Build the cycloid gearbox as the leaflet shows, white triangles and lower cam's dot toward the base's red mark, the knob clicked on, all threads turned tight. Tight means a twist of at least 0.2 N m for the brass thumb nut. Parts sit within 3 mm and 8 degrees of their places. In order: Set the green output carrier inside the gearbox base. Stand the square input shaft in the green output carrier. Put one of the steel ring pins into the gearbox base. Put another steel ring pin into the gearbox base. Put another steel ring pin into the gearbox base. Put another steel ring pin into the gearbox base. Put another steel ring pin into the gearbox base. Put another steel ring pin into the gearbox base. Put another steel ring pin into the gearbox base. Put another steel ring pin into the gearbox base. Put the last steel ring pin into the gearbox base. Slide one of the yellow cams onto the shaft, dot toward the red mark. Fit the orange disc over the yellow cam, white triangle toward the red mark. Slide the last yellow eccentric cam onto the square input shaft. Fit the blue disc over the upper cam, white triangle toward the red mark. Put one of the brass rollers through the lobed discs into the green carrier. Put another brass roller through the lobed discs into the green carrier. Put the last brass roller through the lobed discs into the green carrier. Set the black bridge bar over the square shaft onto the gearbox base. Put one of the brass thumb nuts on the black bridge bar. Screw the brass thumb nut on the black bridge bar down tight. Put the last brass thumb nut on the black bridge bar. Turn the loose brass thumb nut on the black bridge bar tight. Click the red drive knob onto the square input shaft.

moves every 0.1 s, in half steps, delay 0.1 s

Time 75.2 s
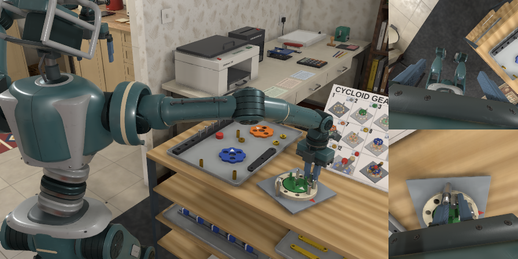C528 R595686506500600500565500424020e534603471 L410604573500600500598500481110e337562563

R498454502
R492450508
R476458522500504500506
R451470543500508500500e488472486
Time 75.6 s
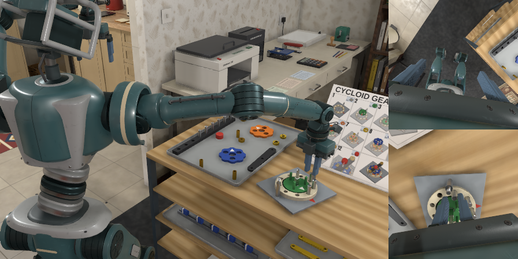C528 R594678507500600500565500424020e533599470 L410604573500600500598500481110e337562563

R429482563500512500500e490472492
R415492574500514500500
R407498578500516502500
R407498580500516502500
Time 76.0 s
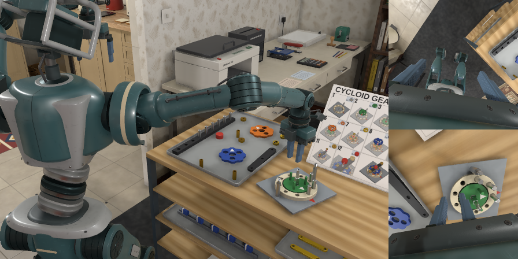C528 R577673521501600500557500418026e531591469 L410604573500600500598500481110e337562563

R407500580500516502500
R407500578500516502500
R407500580502514500500
R407500580500514500500
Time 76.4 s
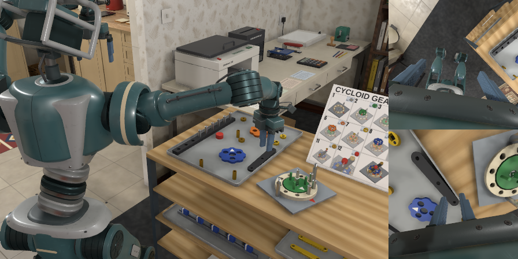C528 R556672539500600499547499412026e532593474 L410604573500600500598501481110e337562563

R419500571500514502500e521570528
R441500553502512502500e518570524
R455498541502510500500e507522528
R459496537500508500500e495460542
